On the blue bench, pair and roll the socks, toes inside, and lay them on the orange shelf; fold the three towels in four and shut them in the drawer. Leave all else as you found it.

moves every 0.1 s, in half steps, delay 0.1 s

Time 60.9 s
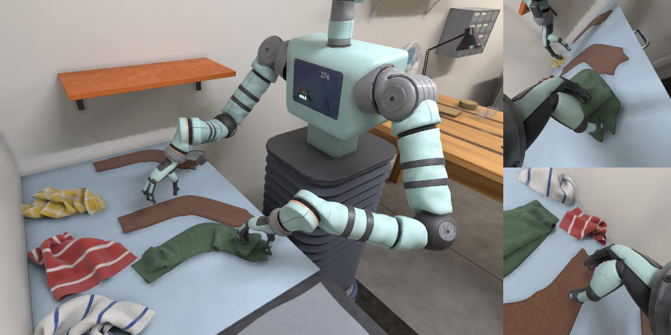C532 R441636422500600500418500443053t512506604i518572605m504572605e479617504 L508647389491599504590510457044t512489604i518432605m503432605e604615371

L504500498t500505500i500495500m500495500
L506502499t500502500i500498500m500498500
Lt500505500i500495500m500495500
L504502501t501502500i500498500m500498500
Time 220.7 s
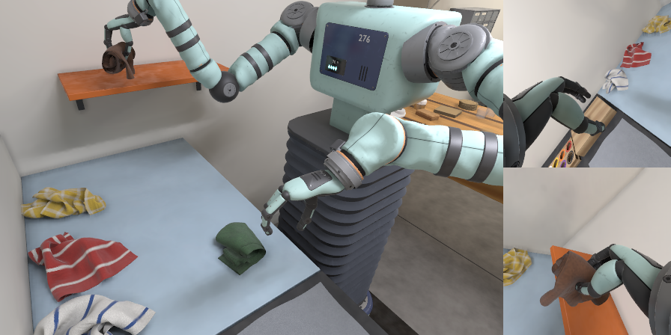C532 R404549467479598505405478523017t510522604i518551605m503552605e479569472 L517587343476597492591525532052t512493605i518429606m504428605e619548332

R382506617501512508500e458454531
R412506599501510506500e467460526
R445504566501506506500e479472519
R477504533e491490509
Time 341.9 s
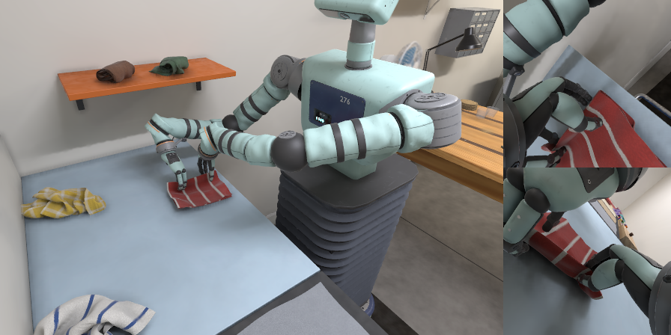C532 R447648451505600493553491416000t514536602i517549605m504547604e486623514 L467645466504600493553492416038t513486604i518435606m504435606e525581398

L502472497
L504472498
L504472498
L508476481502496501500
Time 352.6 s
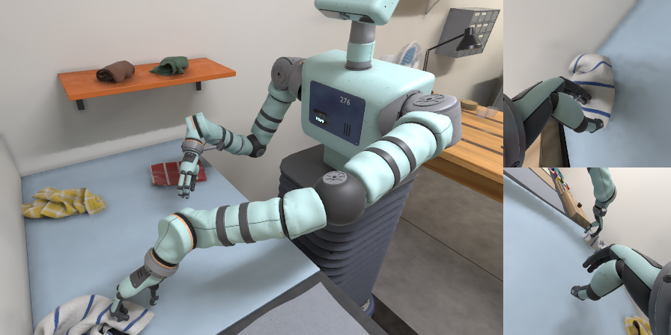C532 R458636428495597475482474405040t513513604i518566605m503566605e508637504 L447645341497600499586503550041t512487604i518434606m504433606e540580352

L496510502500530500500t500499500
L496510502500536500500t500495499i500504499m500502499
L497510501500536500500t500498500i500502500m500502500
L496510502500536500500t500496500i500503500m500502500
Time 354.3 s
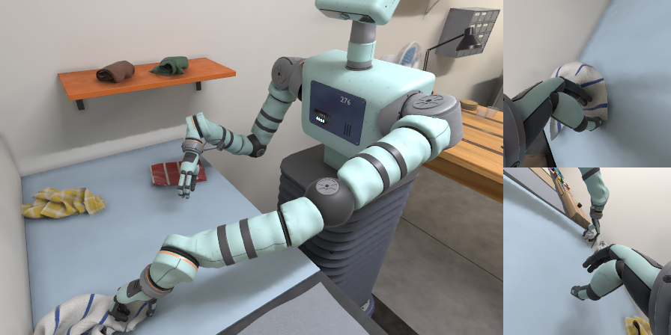C532 R458636428495597475482474405040t513513604i518566605m503566605e508637504 L445651342496600500599504511027t513479603i518441604m504438604e538588358

Lt501491499i500505500m500504500
Lt500494499i500504500m500504500
L504504501
Li500504499m500503500
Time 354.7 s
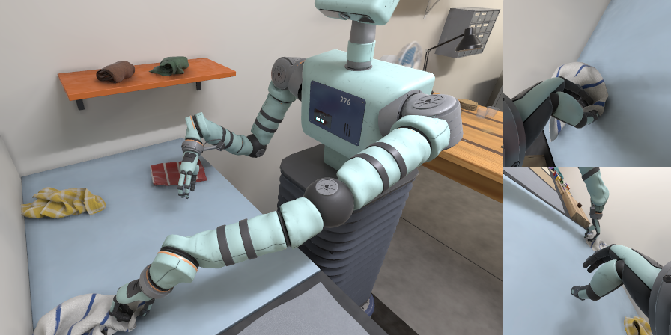C532 R458636428495597475482474405040t513513604i518566605m503566605e508637504 L445651342496600500599504511012t513470602i518446604m504444604e538588358

hold
Lt500498500m500502500
Lt500497500i500503500m500502501
Lt500497500
Lt500497499i500503499m500502500
Lt500497499i500504499m500503500
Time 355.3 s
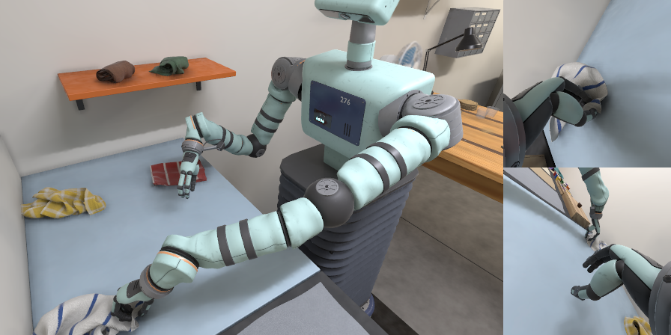C532 R458636428495597475482474405040t513513604i518566605m503566605e508637504 L445651342496600500599504511005t513467602i518450604m504447604e538588358

Lt500497499
Lt500498500
Lt500497500
Li500502500
Lt500496499i500503500m500502500
hold
Li499504499
Lt501495499m500502500
hold
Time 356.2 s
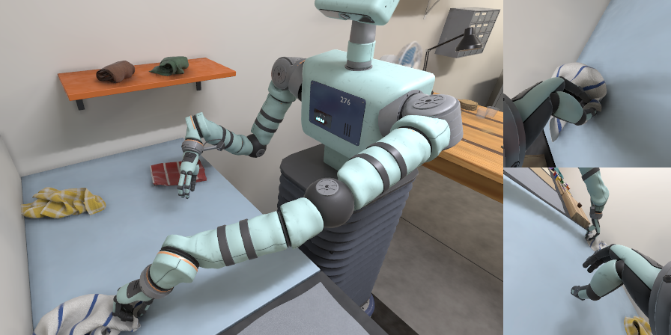C532 R458636428495597475482474405040t513513604i518566605m503566605e508637504 L445651342496600500599504511001t513465603i517453604m504451604e538588358

Li500504499m500502500
Lt501494498i500505499m500502500
hold
Lm500502500
L504494501499500502500i500505498m500503500
L505484503499502504500
L505478503500504507500t501493497
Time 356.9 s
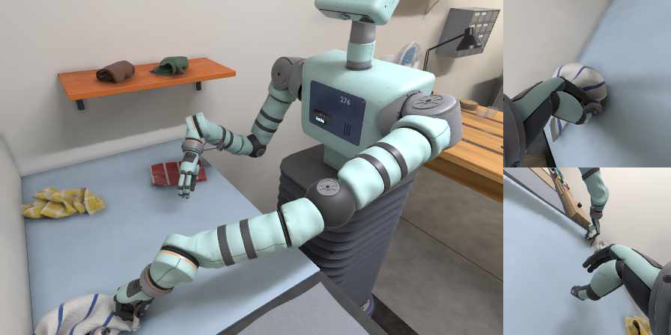C532 R458636428495597475482474405040t513513604i518566605m503566605e508637504 L445650342495600500599505511000t513466603i518453604m504453604e540587355

L505476503500504507500i500506498m500502499e515480471
L505476503499502504500
L505472503499502504500t501493498
L507462507500504507500
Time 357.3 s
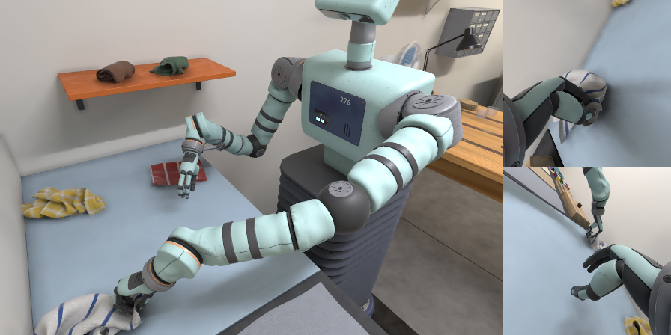C532 R458636428495597475482474405040t513513604i518566605m503566605e508637504 L446644343491600499599509509000t513466603i518454604m504453604e543583349

L508448513500504510500i499505498
L510442514500504510500i499506498
L510442514502504508500
L509442516500504507500t501492497m500502499
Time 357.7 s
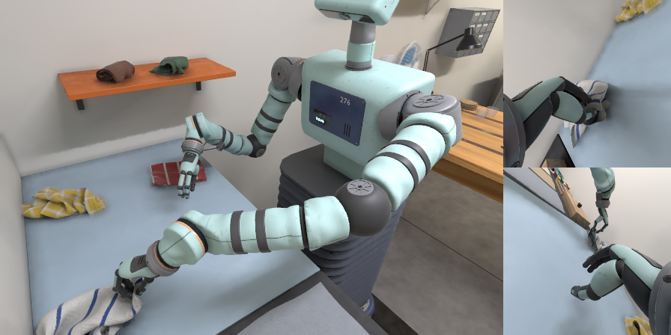C532 R458636428495597475482474405040t513513604i518566605m503566605e508637504 L447633345484599499599516506000t513465603i518453605m504453604e549576342

L509440516499504509500
L509442516500504510500
L509442516500504510500
L509442516502504508500
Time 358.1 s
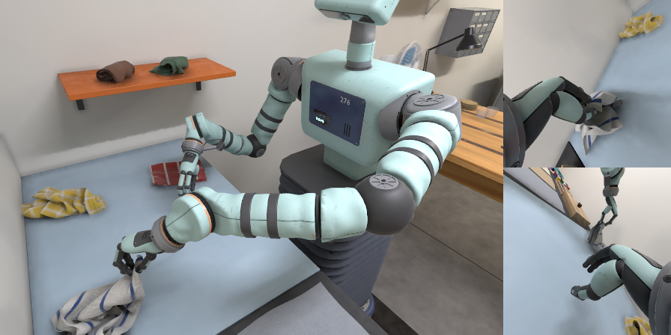C532 R458636428495597475482474405040t513513604i518566605m503566605e508637504 L448619348477597500597523503000t513465603i518453605m504453604e553570337

L508442513500504507500
L508444513499504509500e515468489
L509442516500504510500
L511440515502504508500
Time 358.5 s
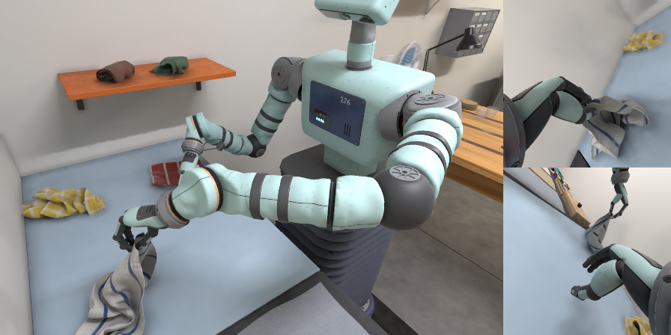C532 R458636428495597475482474405040t513513604i518566605m503566605e508637504 L449606351470595500595530500000t513465603i518453605m504453604e557564334

L513436516502504508500
L515434517500504510500
L515434517500504510500
L515436517502504508500
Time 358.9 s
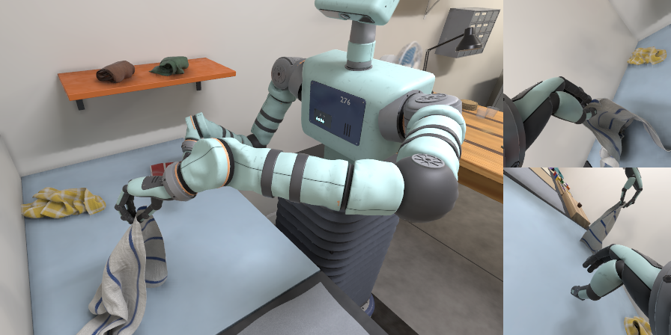C532 R458636428495597475482474405040t513513604i518566605m503566605e508637504 L452591355463593501593537497000t513465603i518453605m504453604e561558332

L515436517502504508500
L513434516499504509500
L514436519499504509500
L514434519502504508500
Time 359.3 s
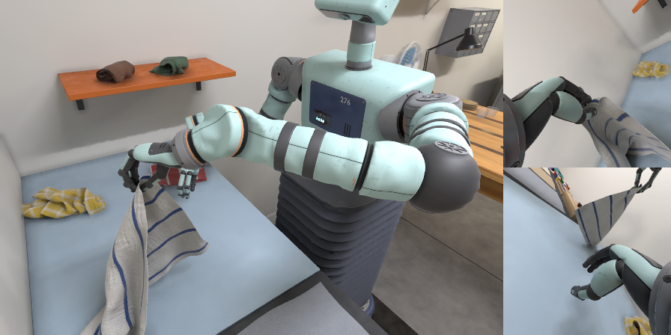C532 R458636428495597475482474405040t513513604i518566605m503566605e508637504 L454576358457590502590543495000t513465603i518453605m504453604e564552331

L515434517502504508500
L515436517500504510500e512466501
L513438516500504510500e511466502
L515446517e509478501
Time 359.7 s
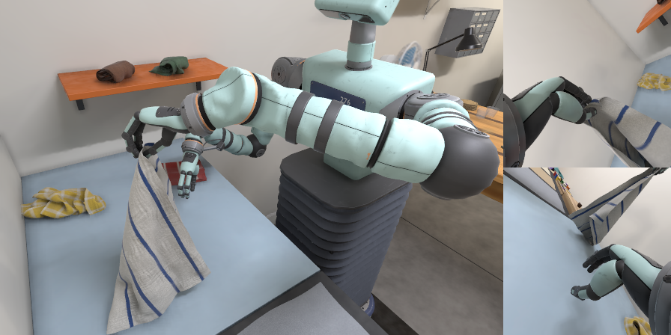C532 R458636428495597475482474405040t513513604i518566605m503566605e508637504 L457561362451587504587549492000t513465603i518453605m504453604e566546331

L518454517501500506500e509480501
L518460517501500506500
L519458518
L519460518499500504500
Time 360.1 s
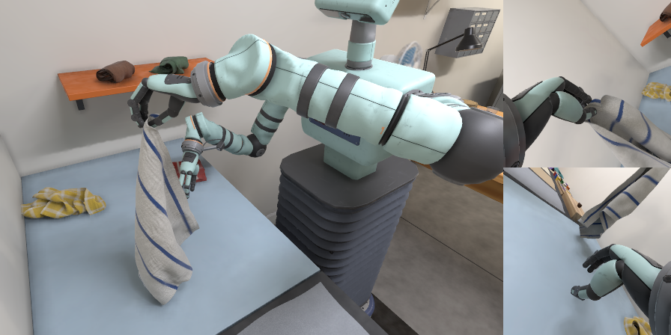C532 R458636428495597475482474405040t513513604i518566605m503566605e508637504 L460551366448585505585552492000t513465603i518453605m504453604e568541331

L519458518501500506500
L519460518501500506500
L518460517
L518460517499500504500
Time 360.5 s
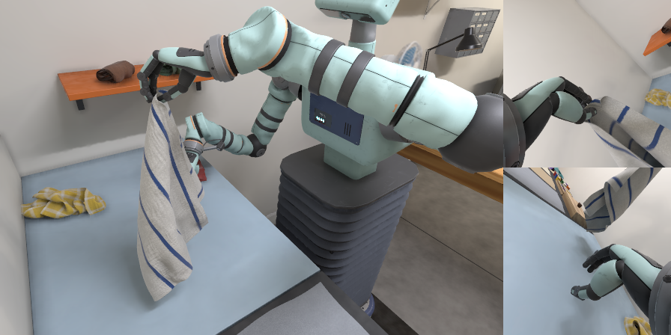C532 R458636428495597475482474405040t513513604i518566605m503566605e508637504 L464541370445583505583555492000t513465603i518453605m504453604e570537332

L518462517501500506500
L512476511
hold
hold
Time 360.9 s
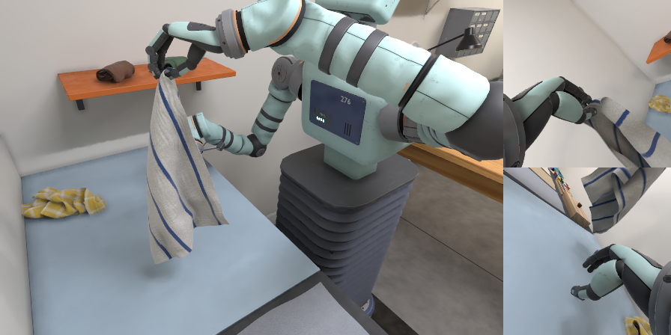C532 R458636428495597475482474405040t513513604i518566605m503566605e508637504 L466534372443582506581557493000t513465603i518453605m504453604e572535332

hold
hold
hold
L502502504
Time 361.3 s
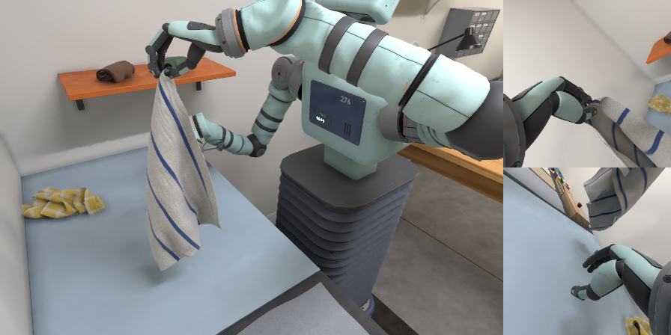C532 R458636428495597475482474405040t513513604i518566605m503566605e508637504 L466535372443582506582557493000t513465603i518453605m504453604e572535332

hold
hold
hold
hold
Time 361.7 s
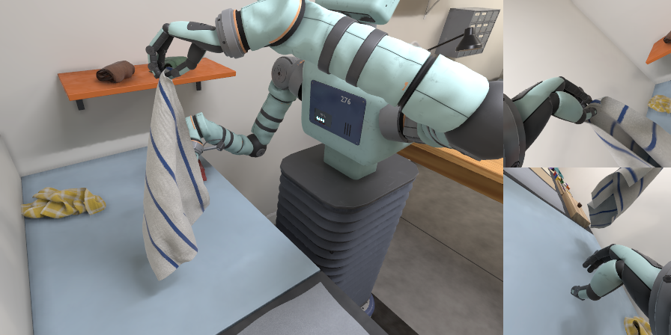C532 R458636428495597475482474405040t513513604i518566605m503566605e508637504 L466535372443582506582557493000t513465603i518453605m504453604e571535332

E500498
E500482
E500458
E500438
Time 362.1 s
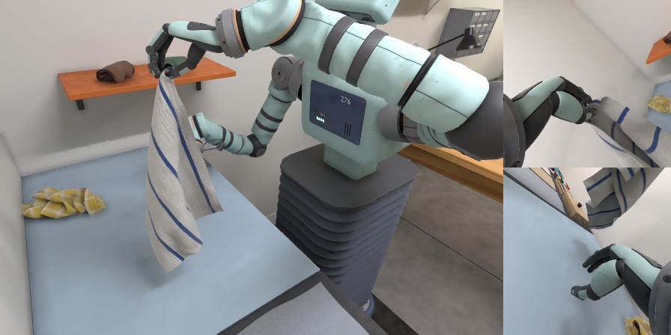C532 R458636428495597475482474405040t513513604i518566605m503566605e508637504 L466535372443582506582557493000t513465603i518453605m504453604e571535332

E500437
E500456
hold
hold
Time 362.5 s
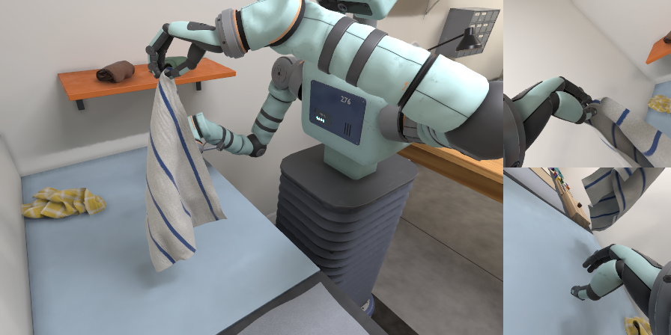C532 R458636428495597475482474405040t513513604i518566605m503566605e508637504 L466535372443582506582557493000t513465603i518453605m504453604e571535332

hold
hold
hold
hold
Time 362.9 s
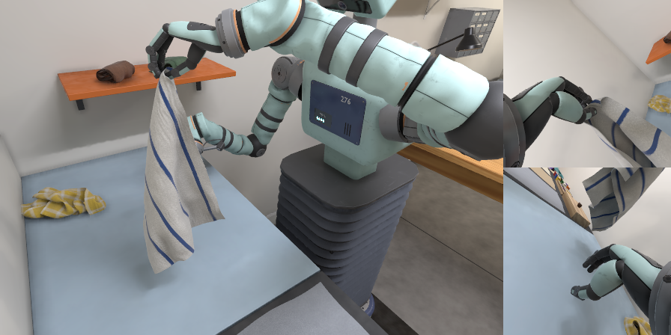C532 R458636428495597475482474405040t513513604i518566605m503566605e508637504 L466535372443582506582557493000t513465603i518453605m504453604e571535332

hold
hold
hold
hold
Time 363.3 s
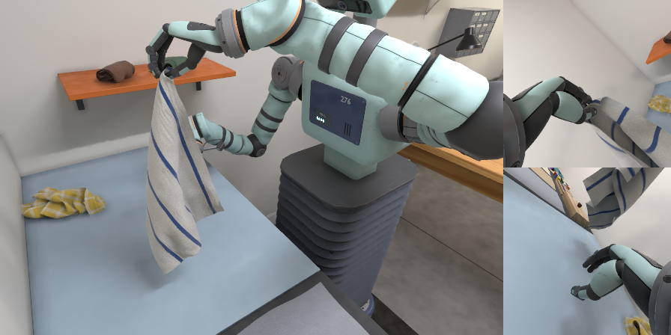C532 R458636428495597475482474405040t513513604i518566605m503566605e508637504 L466535372443582506582557493000t513465603i518453605m504453604e571535332

hold
hold
hold
hold
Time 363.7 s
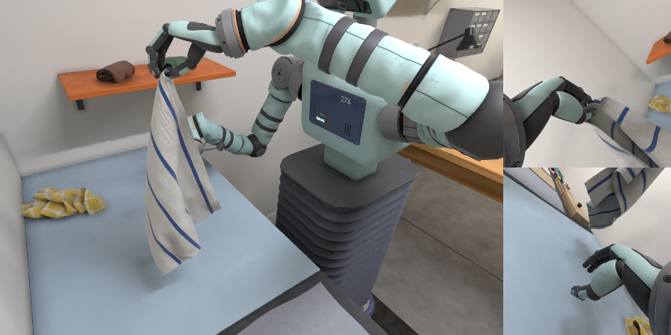C532 R458636428495597475482474405040t513513604i518566605m503566605e508637504 L466535372443582506582557493000t513465603i518453605m504453604e571535332

hold
hold
hold
hold
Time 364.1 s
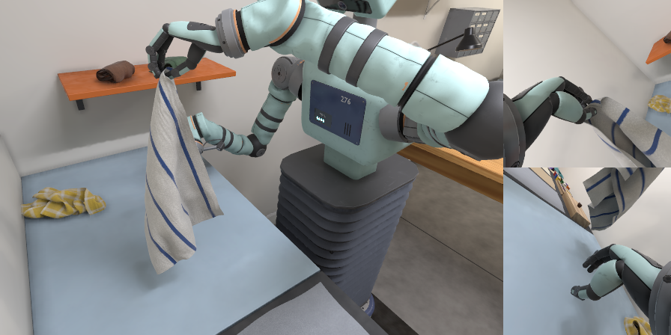C532 R458636428495597475482474405040t513513604i518566605m503566605e508637504 L466535372443582506582557493000t513465603i518453605m504453604e571535332

hold
hold
hold
hold
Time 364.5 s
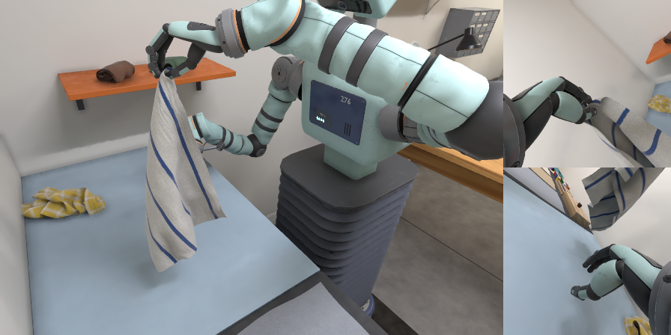C532 R458636428495597475482474405040t513513604i518566605m503566605e508637504 L466535372443582506582557493000t513465603i518453605m504453604e571535332

hold
hold
hold
hold
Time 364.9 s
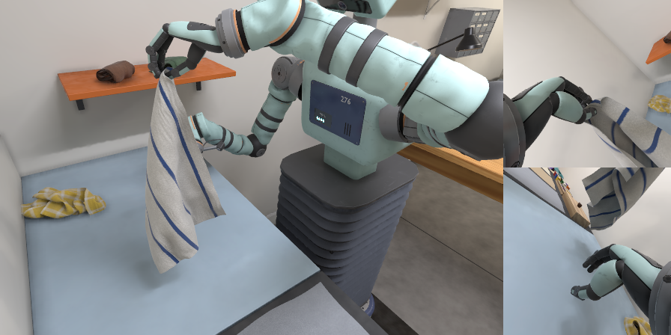C532 R458636428495597475482474405040t513513604i518566605m503566605e508637504 L466535372443582506582557493000t513465603i518453605m504453604e571535332

hold
hold
hold
hold
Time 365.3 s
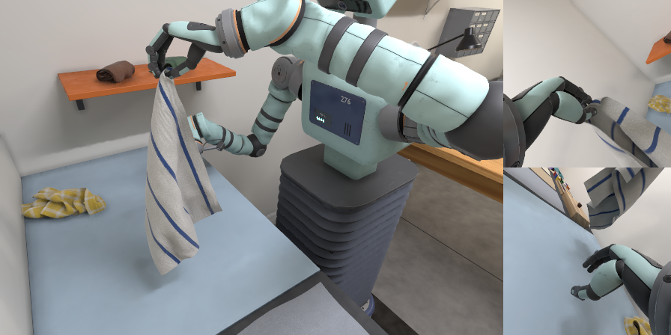C532 R458636428495597475482474405040t513513604i518566605m503566605e508637504 L466535372443582506582557493000t513465603i518453605m504453604e571535332

hold
hold
hold
hold
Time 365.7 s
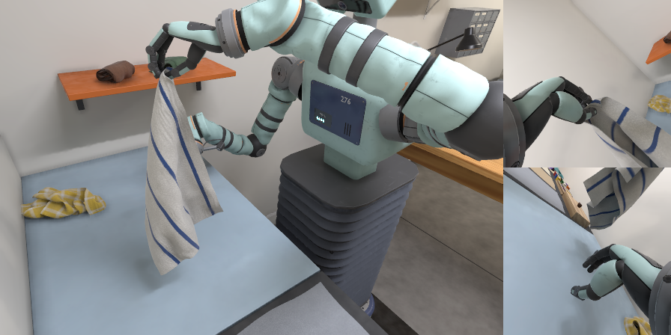C532 R458636428495597475482474405040t513513604i518566605m503566605e508637504 L466535372443582506582557493000t513465603i518453605m504453604e571535332

hold
hold
hold
hold
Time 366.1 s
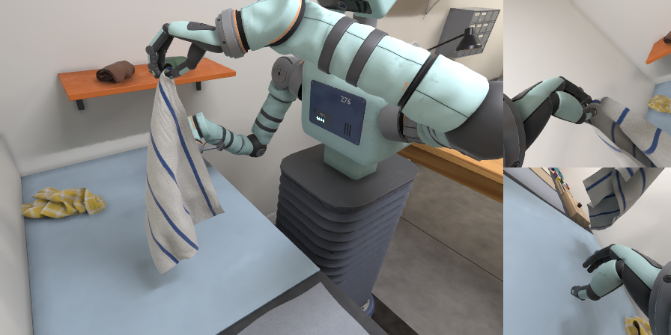C532 R458636428495597475482474405040t513513604i518566605m503566605e508637504 L466535372443582506582557493000t513465603i518453605m504453604e571535332

hold
hold
hold
hold
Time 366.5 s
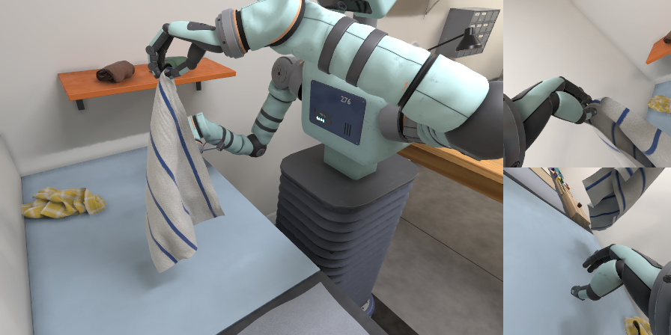C532 R458636428495597475482474405040t513513604i518566605m503566605e508637504 L466535372443582506582557493000t513465603i518453605m504453604e571535332

L504502501511498498500
L507502497522496496500
L505504496524496497500
L505504496524494497500
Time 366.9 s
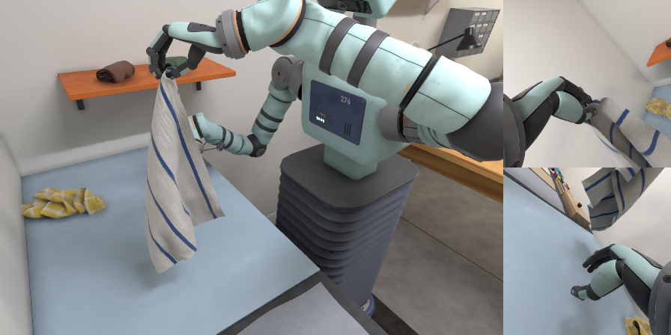C532 R458636428495597475482474405040t513513604i518566605m503566605e508637504 L467535372444582513583556500000t513465603i518453605m504453604e572536332

L505504496525494495500
L507504497525496495500
L507504497525496495500
L505504496525494495500
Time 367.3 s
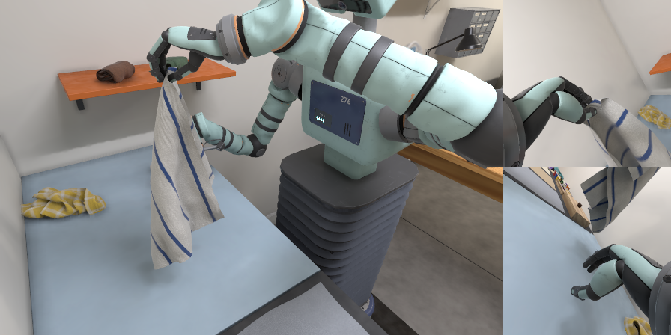C532 R458636428495597475482474405040t513513604i518566605m503566605e508637504 L468536371447579529584551516000t513465603i518453605m504453604e574537331

L505504496525494495500
L507504497524496497500
L507506497524496497500
L505506496525494495500
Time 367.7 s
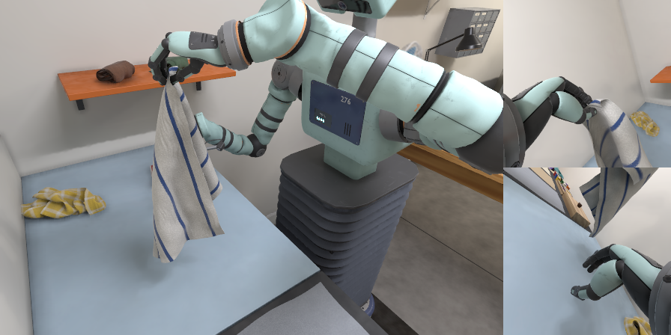C532 R458636428495597475482474405040t513513604i518566605m503566605e508637504 L468536371447575540585545527000t513465603i518453605m504453604e575539330

L504504498525494495500
L506504499525496495500
L507506497525496495500
L507506497525494495500
